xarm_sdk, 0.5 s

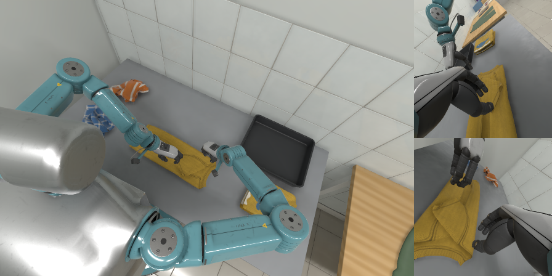R 441 -208 872, 0 0 -100, 46 89 0, 26, tips 15 26 124, 21 67 125, 4 67 126. L 342 -61 886, 0 0 -100, -39 92 0, 26, tips 15 -26 124, 21 -68 125, 4 -68 125. Base. Camera 101 -290 1692, 46 14 -88, 42 -90 7
right.set_servo_cartesian([440.8, -207.5, 871.5, -180.0, -0.2, 152.3])
right.set_gripper_position(229)
right.move_thumb(15.4, 26.4, 124.4)
right.move_index(21.2, 67.2, 125.2)
right.move_middle(4.4, 67.2, 125.7)
left.set_servo_cartesian([341.8, -61.5, 886.2, -180.0, 0.1, -157.3])
left.set_gripper_position(233)
left.move_thumb(15.2, -26.3, 124.1)
left.move_index(21.3, -67.5, 125.4)
left.move_middle(4.2, -67.6, 124.8)
base.move(0.0, 0.0, 0.0)

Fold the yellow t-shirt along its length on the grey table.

right.set_servo_cartesian([448.7, -215.0, 855.0, -179.8, 0.2, 162.5])
right.set_gripper_position(230)
right.move_thumb(15.5, 26.3, 124.4)
right.move_index(21.1, 67.3, 125.2)
right.move_middle(4.4, 67.3, 125.7)
left.set_servo_cartesian([332.2, -125.2, 865.4, -180.2, 0.1, -169.4])
left.set_gripper_position(234)
left.move_thumb(15.4, -26.6, 124.2)
left.move_index(21.5, -66.9, 125.5)
left.move_middle(4.2, -67.6, 124.7)
